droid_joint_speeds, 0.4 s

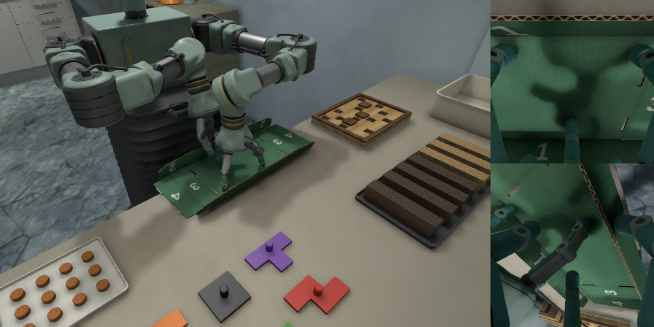R joints 95 7 -89 127 -149 122 131, 390 34 885, 40 4 -92, -54 82 -20, 82, tips 0 -46 146, 49 27 146, -39 23 146. L joints 91 19 -91 101 -124 108 -8, 466 41 836, -1 1 -100, 58 -81 -1, 125, tips 0 71 146, 61 -35 147, -60 -35 146. Torso joints 249. Base. Camera 1007 -313 1364, -64 46 -61, 59 81 -1

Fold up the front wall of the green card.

[0.02, 0.02, -0.14, -0.09, 0.06, -0.23, 0.05, 0.57, 0.000, 0.000, 0.000, -0.018, -0.008, -0.003, 0.000, 0.000, 0.000, 0.00, 0.00, 0.00, 0.00, 0.00, 0.00, 0.00, 0.14, 0.000, -0.003, 0.003, 0.000, 0.000, 0.000, 0.000, 0.000, 0.000, 0.001, 0.000, 0.000, 0.000]
